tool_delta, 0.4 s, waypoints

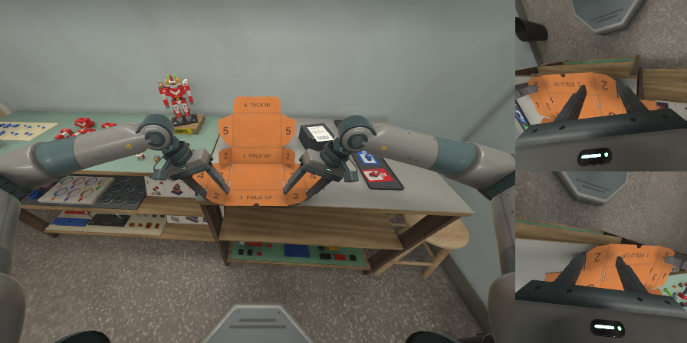R 133 467 360, -39 92 2, -92 -39 1, 73. L -143 466 363, 39 92 1, -92 39 1, 73. Base. Head 0 45. Camera 499, 0 71 70, 100 0 0

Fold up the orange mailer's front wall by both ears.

R506513491476487502491 L506487491524487498487 B500499500
